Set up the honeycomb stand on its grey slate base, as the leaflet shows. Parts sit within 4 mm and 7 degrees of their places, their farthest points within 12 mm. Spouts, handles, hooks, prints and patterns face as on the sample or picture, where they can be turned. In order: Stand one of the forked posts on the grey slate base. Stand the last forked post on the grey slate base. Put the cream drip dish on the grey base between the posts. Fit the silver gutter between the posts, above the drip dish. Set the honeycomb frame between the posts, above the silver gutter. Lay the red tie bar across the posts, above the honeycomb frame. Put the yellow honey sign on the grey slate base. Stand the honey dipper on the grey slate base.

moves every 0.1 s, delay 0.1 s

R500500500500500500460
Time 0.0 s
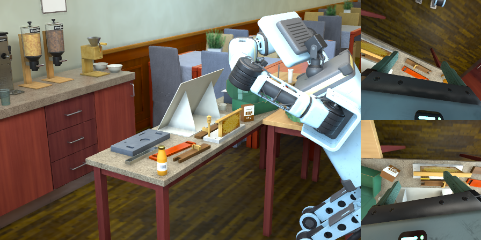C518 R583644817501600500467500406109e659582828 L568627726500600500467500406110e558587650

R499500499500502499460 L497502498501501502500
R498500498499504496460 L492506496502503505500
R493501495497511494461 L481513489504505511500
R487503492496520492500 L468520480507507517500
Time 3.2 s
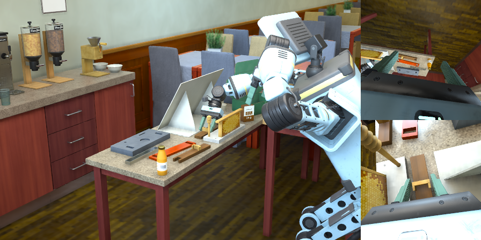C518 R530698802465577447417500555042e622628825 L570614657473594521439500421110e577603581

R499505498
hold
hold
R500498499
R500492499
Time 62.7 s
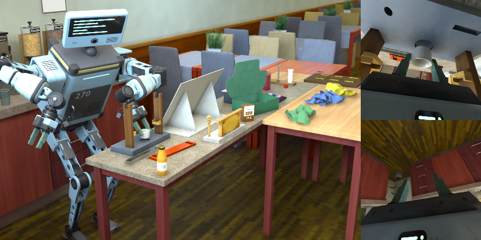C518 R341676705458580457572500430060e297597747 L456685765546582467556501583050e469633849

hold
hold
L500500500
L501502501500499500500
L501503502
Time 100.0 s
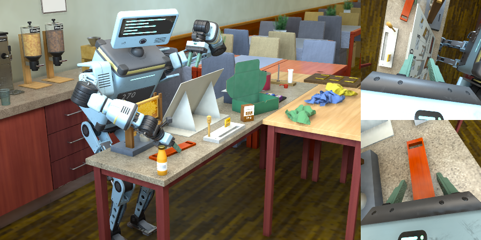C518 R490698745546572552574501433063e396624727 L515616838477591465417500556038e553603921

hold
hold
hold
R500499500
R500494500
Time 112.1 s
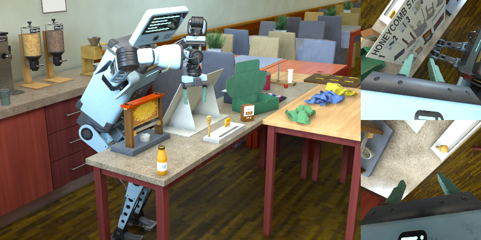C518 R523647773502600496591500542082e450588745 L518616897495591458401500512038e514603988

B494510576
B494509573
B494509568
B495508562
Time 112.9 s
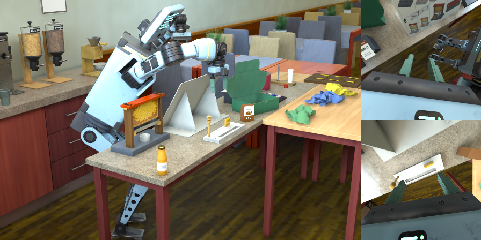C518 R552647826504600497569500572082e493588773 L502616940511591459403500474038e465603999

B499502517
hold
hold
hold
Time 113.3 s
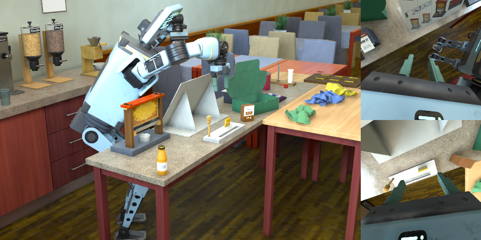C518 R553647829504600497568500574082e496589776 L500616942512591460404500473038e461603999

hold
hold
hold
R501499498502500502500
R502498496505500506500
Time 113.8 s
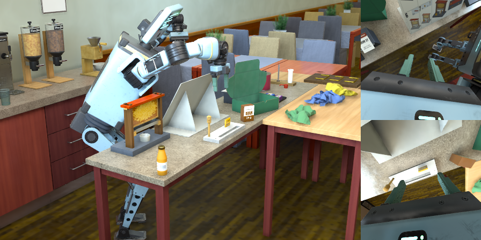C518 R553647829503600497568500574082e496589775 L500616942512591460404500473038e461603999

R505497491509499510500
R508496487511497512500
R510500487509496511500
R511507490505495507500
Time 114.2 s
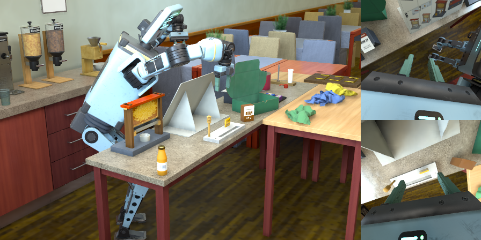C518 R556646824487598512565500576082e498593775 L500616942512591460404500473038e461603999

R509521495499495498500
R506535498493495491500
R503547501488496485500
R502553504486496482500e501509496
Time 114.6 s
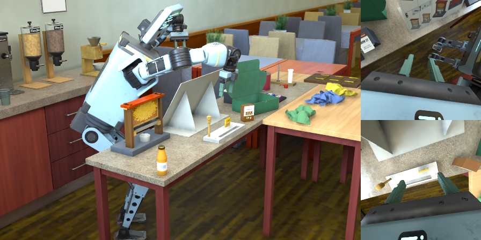C518 R559660823496600503560500580082e500596775 L500616942512591460404500473038e461603999

R501548505488497482500e503508499
R500539504490498485500
R500525503494499490500
R500514501497499495500
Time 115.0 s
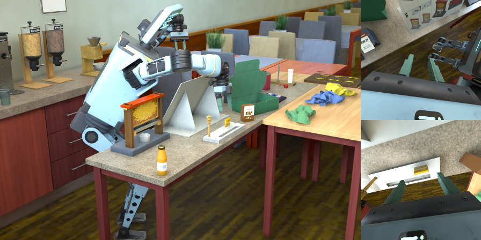C518 R558676824516598488556500583082e502598775 L500616942512591460404500473038e461603999

R500506499
R500502499
hold
hold
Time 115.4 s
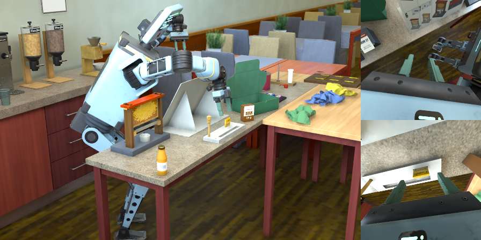C518 R559679824519597487556500583082e502599775 L500616942512591460404500473038e461603999

R502507499
R504515498500500501500
R506524497
R506527496
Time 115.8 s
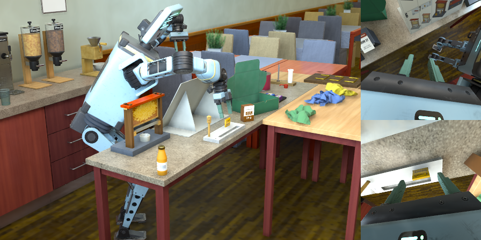C518 R560685824518597487556501583082e504601777 L500616942512591460404500473038e461603999

R505523497
R503515498501500500464
R501507499
hold
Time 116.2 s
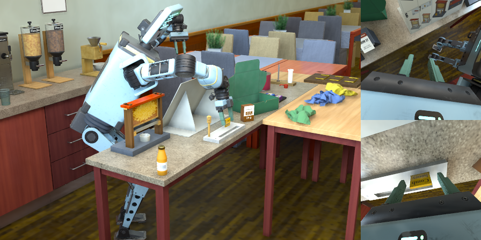C518 R562692822518598488556500583066e505604777 L500616942512591460404500473038e461603999

R500500500
hold
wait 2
R500496500
R500491500
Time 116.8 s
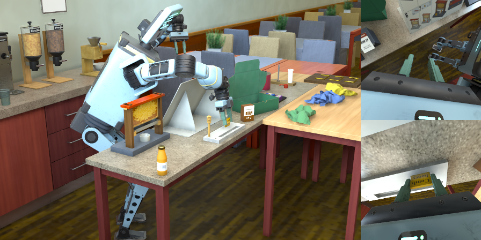C518 R562691822518598488556500583049e505604777 L500616942512591460404500473038e461603999

R500485500
R500483500
R500485500
R500488500
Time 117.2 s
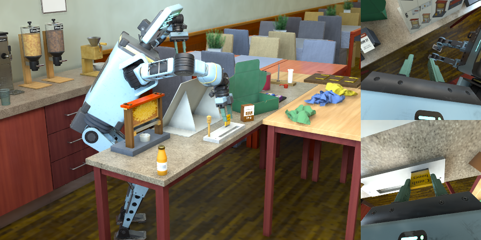C518 R562685822518598488556500583049e504601776 L500616942512591460404500473038e461603999

R500493500
hold
hold
R499492500500500501500
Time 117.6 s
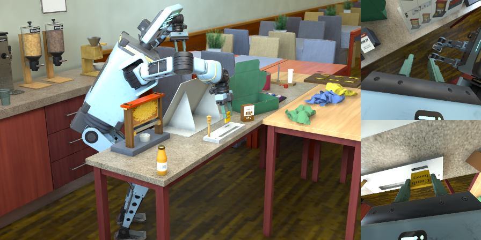C518 R562683822518598488556500583049e503600776 L500616942512591460404500473038e461603999

R497481499501500502500e495498495
R490465496505500508500
R480453493509500514500
R471446491511496517500
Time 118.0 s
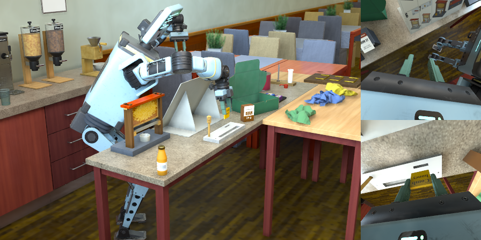C518 R557669821507600495556500583049e498598772 L500616942512591460404500473038e461603999

R464445489511492518500
R463443490507489512500
R465442492501487504500e476489486
R466442493497491496500e475489487
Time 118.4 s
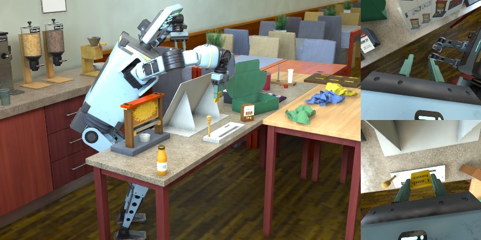C518 R542645817491600505543500590049e488594765 L500616942512591460404500473038e461603999

R468443494495497490500
R469446494493500486500
R471452494492500484500
R478466495493500486500
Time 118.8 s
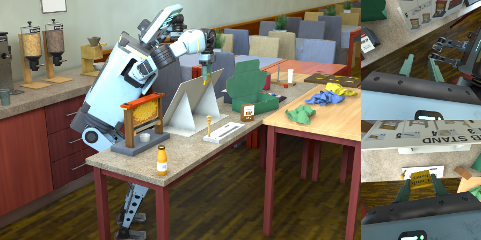C518 R529621814511599495540500592049e476588760 L500616942512591460404500473038e461603999

R487480496496500491500
R495491498498500496500
hold
hold
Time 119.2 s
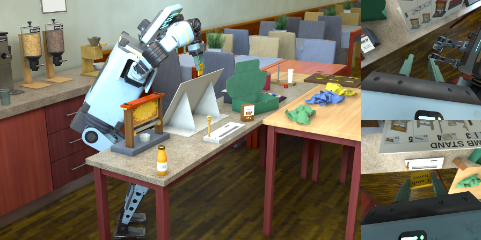C518 R526616814519598491540500592049e472587759 L500616942512591460404500473038e461603999

R500500500
hold
B493499497
B481498492
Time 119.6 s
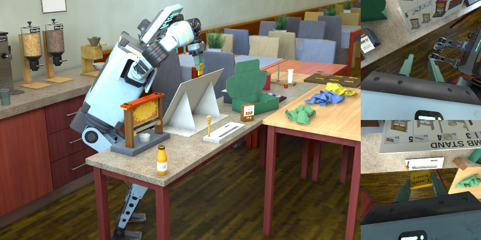C518 R524616813519598491541501591049e471587759 L500617941511591460404500473038e461603999

R497499499500500499500 B467498486
B456497481
B447496477
B441496475
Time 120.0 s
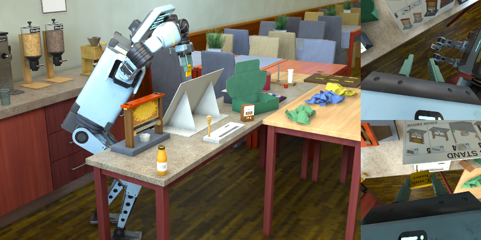C518 R503616804519598490545500589049e446587753 L485616934509591459402500478038e451603999

B438496474
B438496474
B442496475
B448496477
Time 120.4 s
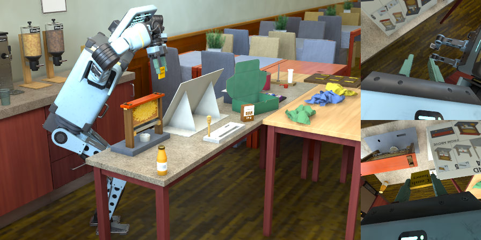C518 R469616793519598489552500585049e409587746 L461616924506591459401500486038e434603999

B458497482
B470498487
B483499492
hold
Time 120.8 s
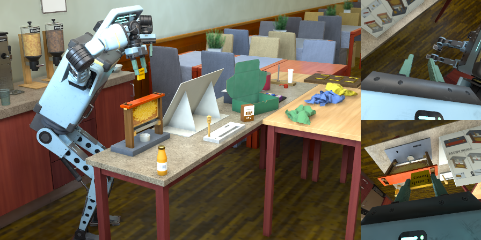C518 R450616788518598488556500583049e389587744 L449616919505591458400500490038e426603999

hold
hold
hold
hold
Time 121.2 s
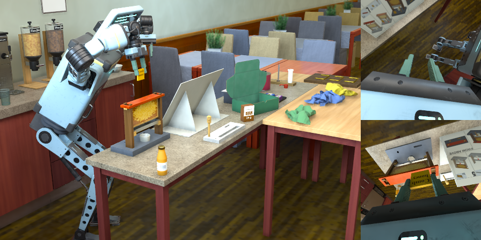C518 R452616789518598488556500583049e389587744 L450616919504591458400500490038e426603999

hold
hold
R498507499499500498500
R496517499497500495500
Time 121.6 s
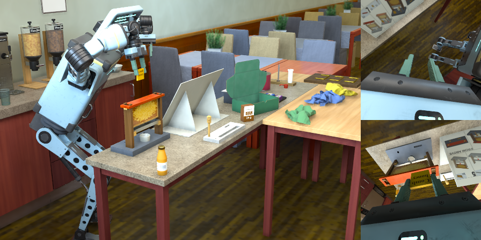C518 R451617788519597487556500583049e389588744 L450616919504591458400500490038e426603999

R496532502496500493500
R498546505495500493500
R502556507
R505560507499500498500e510518495
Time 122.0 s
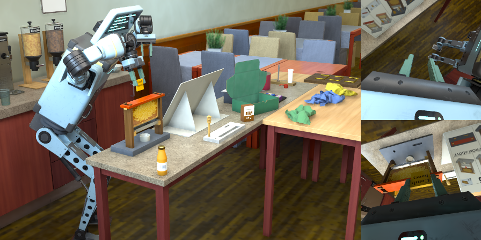C518 R451636790527594481556501583049e388594741 L450616919504591458400500490038e426603999

R505562505501500500500e511520495
R504563503502500503500e513520496
R502563499504500505500
R499561495504500506500
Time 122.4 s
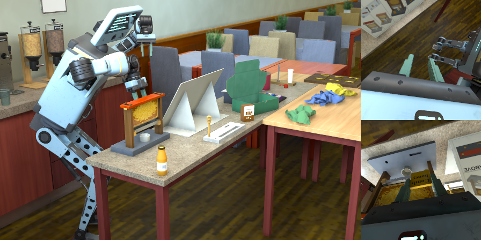C518 R452663791524596483556501583049e393603739 L450616919504591458400500490038e426602999

R497553493504500505500
R497542493503500505500
R498528496502500503500
R499517499
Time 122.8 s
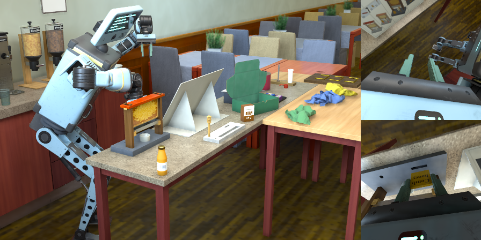C518 R451682789517598488556501583049e394609738 L450616919504591458400500490038e426603999

R499508500
hold
hold
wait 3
R501499500
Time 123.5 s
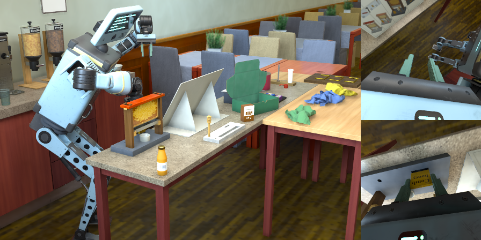C518 R451684789517598488556501583049e394610737 L450616919504591458400500490038e426603999

hold
hold
hold
R500501500502500499500
R498502501504500498500
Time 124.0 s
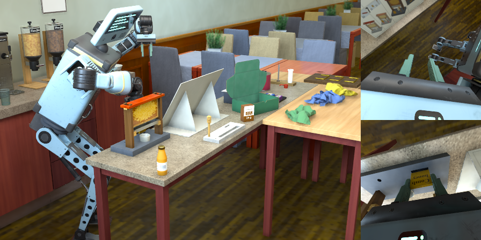C518 R451684789517598488556500583049e394610737 L450616919504591458400500490038e426603999

R497503501504500498500
R499504501
R501504499501500499500
R502503498
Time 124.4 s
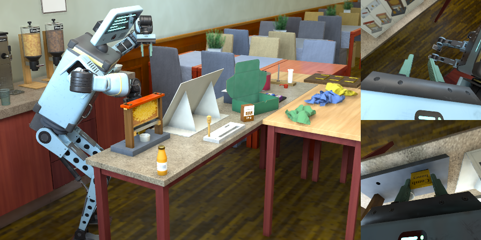C518 R450685789519598492556495583049e391612736 L450616919504591458400500490038e426603999

R502502498
R501502498
R500502498498500501500
R500503499496500502500
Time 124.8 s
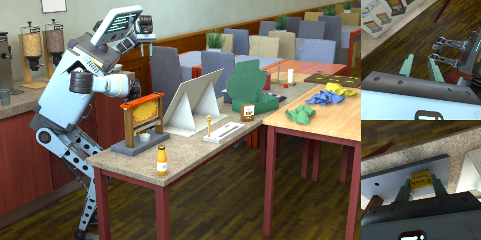C518 R450687788519598493556495583049e391613736 L450616919504591458400500490038e426603999

R501504501496500502500
R500505500
R500504500
R500504500499500500500
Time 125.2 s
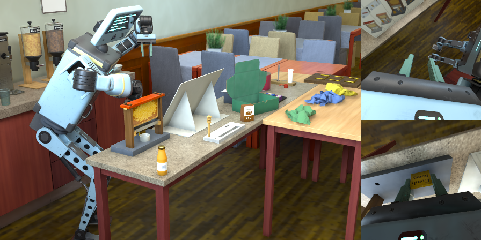C518 R451688789517598489556499583049e395611737 L450616919504591458400500490038e426603999

R500504500
R500503500
hold
hold
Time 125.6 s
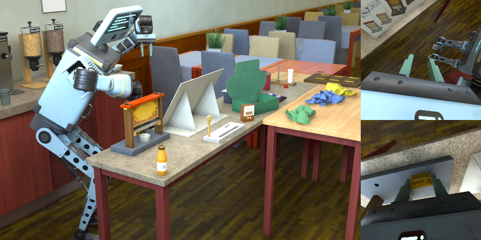C518 R450689789517598488556500583049e396611738 L450616919504591458400500490038e426603999

R500501500
R500501500500500501519
hold
R500500500
hold
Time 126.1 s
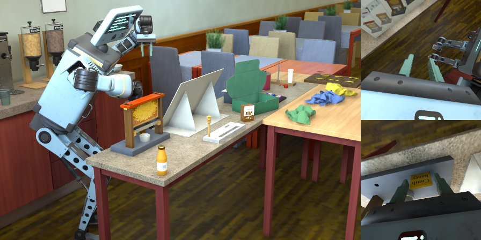C518 R451689789516598488556501583068e396610738 L450616919504591458400500490038e426603999

R500498500
R499492501e495502497
R497483502501500500488
R494467503
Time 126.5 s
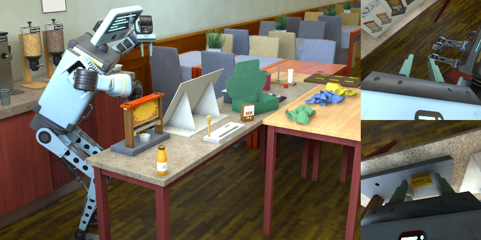C518 R450687789516598488556500583068e394611737 L450617919504591458400500490038e426603999

R493452505
R495443506500500501500
R498439505501499502500
R504438502501497503500e499479506
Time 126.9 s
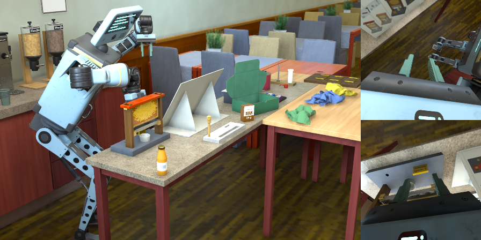C518 R448662791516598490556500583056e390604738 L450616919504591458400500490038e426603999

R512440500501495503500e504477508
R523444498502489504500e510476511
R534449495502482504500
R545460491500477501500
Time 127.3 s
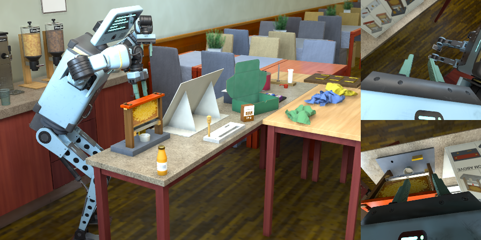C518 R457637790512599495541500591056e393594742 L450616919504591458400500490038e426603999

R554470488499474497500
R560482486498474493500
R564492486498476490500e526501511
R565504487499478488500
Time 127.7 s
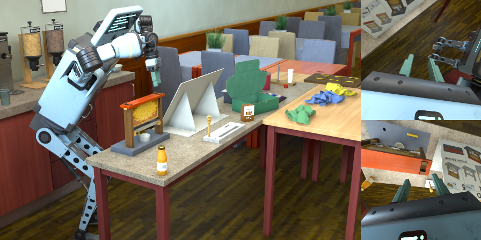C518 R479628785519598499509499600056e404590749 L450616919504591458400500490038e426603999

R564515488500481487500
R561526490500486488500
R557534493501491489500
R552542496501495491500
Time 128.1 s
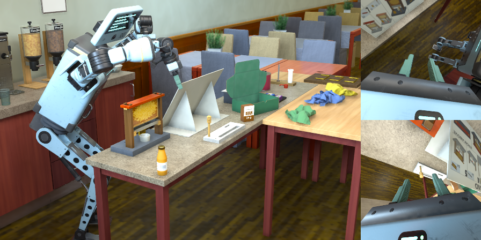C518 R508637781536593507482499598056e415595752 L450616919504591458400500490038e426603999

R546547499501498492500
R539548501501500494500
R531546502501501496500
R522536502500501497500
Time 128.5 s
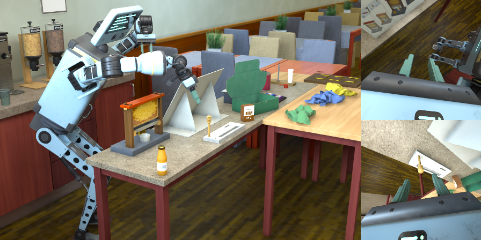C518 R524654781543590509480499598056e426603758 L450616919504591458400500490038e426603999

R513525501
R505512500
R501504500
hold
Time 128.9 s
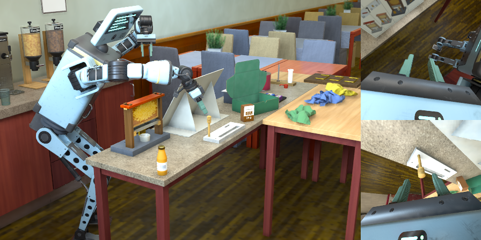C518 R528662781544589509481500598056e429606759 L450616919504591458400500490038e426603999

hold
R500501500
hold
R500501500
hold
R500501500
hold
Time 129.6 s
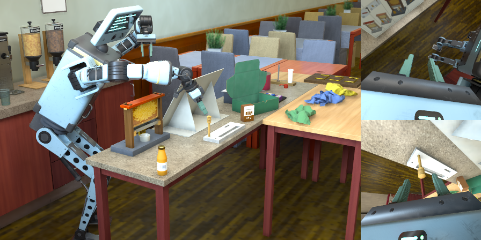C518 R528663781545589509481500598056e429606759 L450616919504591458400500490038e426603999

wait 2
R502504501
R506510502
R511519503500500499500
R514525503
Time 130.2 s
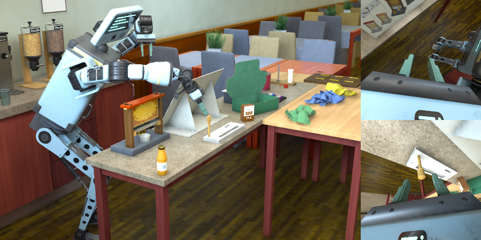C518 R531667782545589509481500598056e431608761 L450616919504591458400500490038e426603999

R512524503
R509517502
R507512502
R505509501500500500461
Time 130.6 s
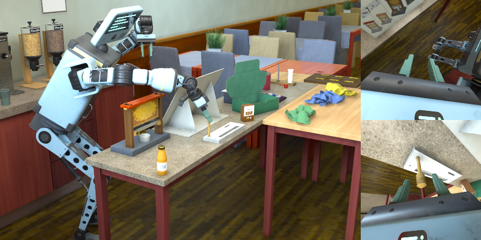C518 R535676783545589509481500598056e436613764 L450616919504591458400500490038e426603999

hold
R501501500
hold
hold
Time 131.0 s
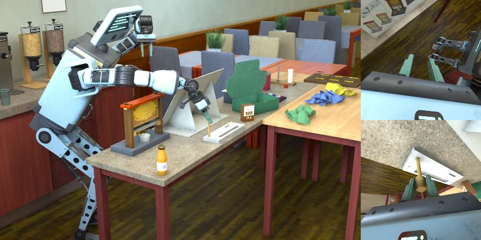C518 R536677783545589509481500598021e436614765 L450616919504591458400500490038e426603999

hold
hold
R500495500
R500489500
R500483500e499496499
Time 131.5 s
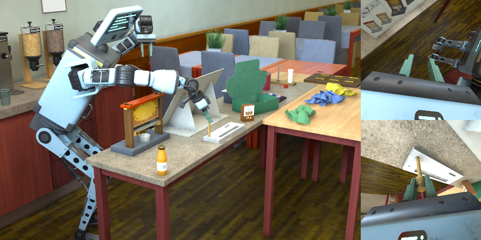C518 R536675783545589509481500598021e436613765 L450616919504591458400500490038e426603999

R499480500
R499482499
R500486500
R501492500
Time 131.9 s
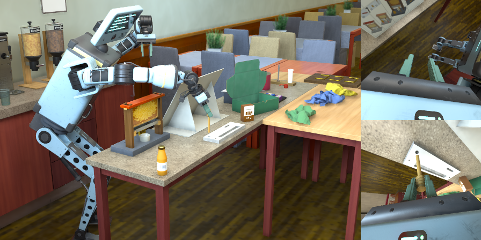C518 R536667783545589509481500598021e435610765 L450616919504591458400500490038e426602999

hold
hold
R499494500
R499488500
